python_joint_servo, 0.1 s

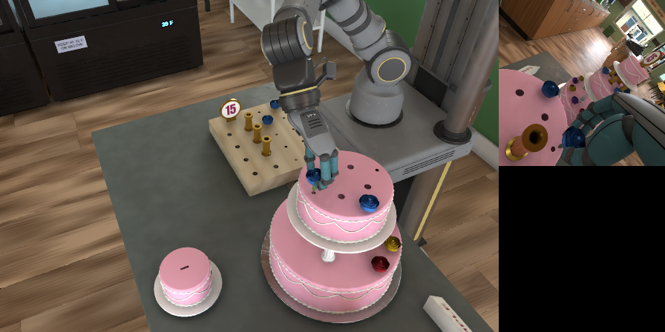R joints -155 -40 -100 80 -15 62 -42, 434 292 1062, 0 0 -100, 4 100 0, 23, tips 13 21 104, 21 57 105, 5 58 105. Torso joints 502. Base. Camera 733 697 1571, -29 -65 -70, -91 42 -2
arm.servo_j([-2.710, -0.697, -1.753, 1.400, -0.269, 1.084, -0.740])
arm.gripper.move(0.023)
arm.move_thumb(0.013, 0.021, 0.104)
arm.move_index(0.021, 0.057, 0.105)
arm.move_middle(0.005, 0.058, 0.105)
torso.move(0.502)
base.move(0.000, 0.000, 0.000)

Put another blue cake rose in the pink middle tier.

arm.servo_j([-2.706, -0.698, -1.751, 1.402, -0.268, 1.084, -0.742])
arm.gripper.move(0.009)
arm.move_thumb(0.015, 0.036, 0.101)
arm.move_index(0.019, 0.048, 0.103)
arm.move_middle(0.005, 0.051, 0.103)
